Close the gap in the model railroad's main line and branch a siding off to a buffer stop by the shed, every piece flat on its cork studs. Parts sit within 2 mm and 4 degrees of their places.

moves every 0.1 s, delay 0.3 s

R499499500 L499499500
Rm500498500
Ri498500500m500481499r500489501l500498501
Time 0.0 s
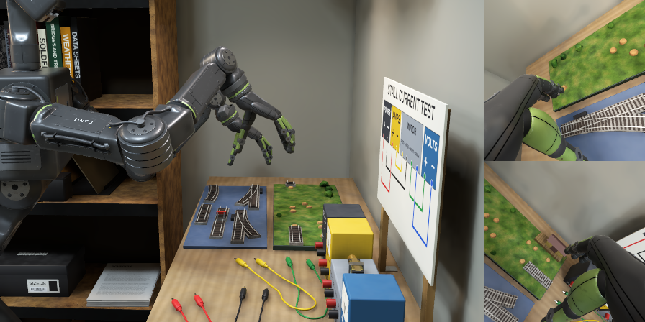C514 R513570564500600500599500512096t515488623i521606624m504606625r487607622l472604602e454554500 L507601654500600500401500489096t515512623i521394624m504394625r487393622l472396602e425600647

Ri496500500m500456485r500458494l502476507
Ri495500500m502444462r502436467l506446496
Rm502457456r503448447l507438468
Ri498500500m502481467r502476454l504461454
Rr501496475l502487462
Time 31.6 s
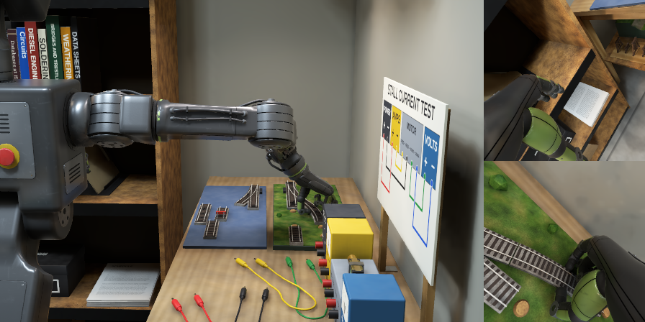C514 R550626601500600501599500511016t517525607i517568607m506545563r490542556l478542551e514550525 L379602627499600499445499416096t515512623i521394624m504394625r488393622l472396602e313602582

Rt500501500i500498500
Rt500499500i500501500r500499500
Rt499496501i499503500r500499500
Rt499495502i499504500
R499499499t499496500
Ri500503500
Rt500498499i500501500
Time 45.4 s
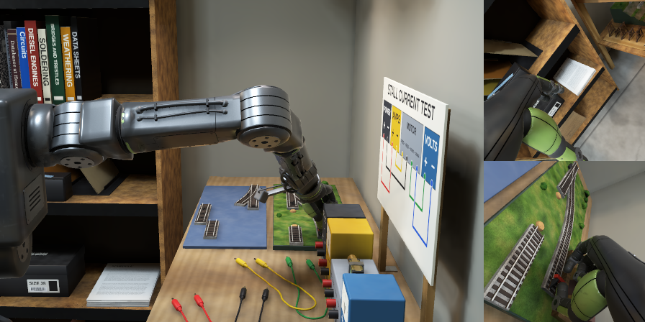C514 R549618563544590505508491599007t518532606i518563608m507544574r490541565l479538558e507537474 L360602580499600499456499410096t515512623i521394624m504394625r488393622l472396602e300602527

R454489527500527508500
R449494530501530508500
R447497530503531508500
R446498530504532508500
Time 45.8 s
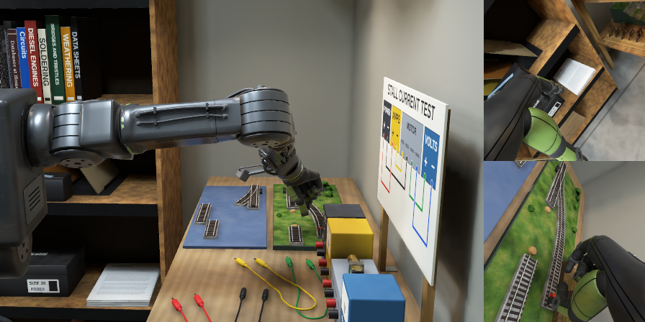C514 R536611570536593495533492594007t518532606i518563608m507544574r490540566l478539559e508541480 L360602580499600499456499410096t515512623i521394624m504394625r488393622l472396602e300602527

R446498529505532508500e486523558
R446499528505532507500e480519559
R446499528506532506500
R446500528507532505500
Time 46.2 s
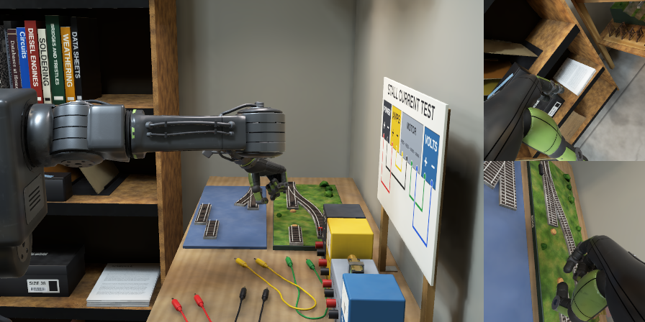C514 R515610582521597487569494572007t518532606i518563608m507544574r490540566l478539559e506549496 L360602580499600499456499410096t515512623i521394624m504394625r488393622l472396602e300602527

R448508526508530504500
R453521523507527503500
R463524517506522502500
R475517511505514501500
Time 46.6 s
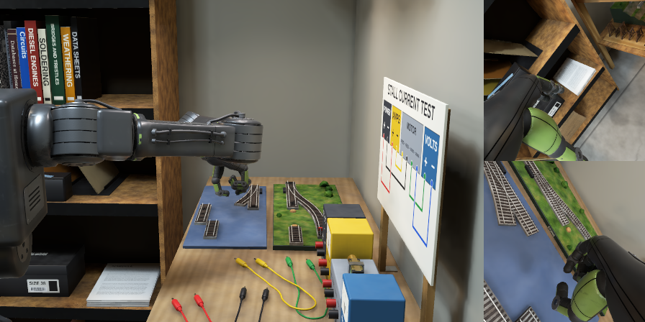C514 R488611598504600492597498525007t518532606i518563608m507544574r490540566l478539559e492560527 L360602580499600499456499410096t515512623i521394624m504394625r488393622l472396602e300602527

R487509506503508500500
hold
R499499499
hold
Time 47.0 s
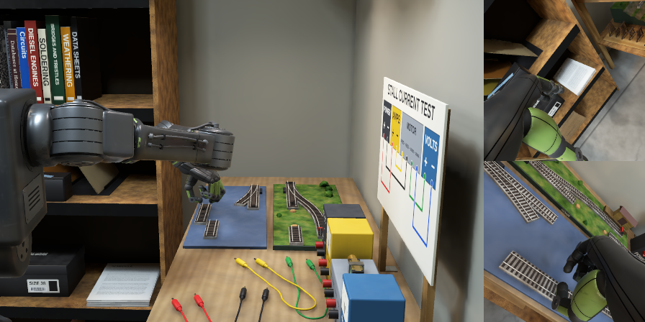C514 R474619605500600499600500498007t518532606i518563608m507544574r490540566l478539559e482565536 L360602580499600499456499410096t515512623i521394624m504394625r488393622l472396602e300602527

hold
R499500499t499489501i498511500
R499502500
R498504500t499490501
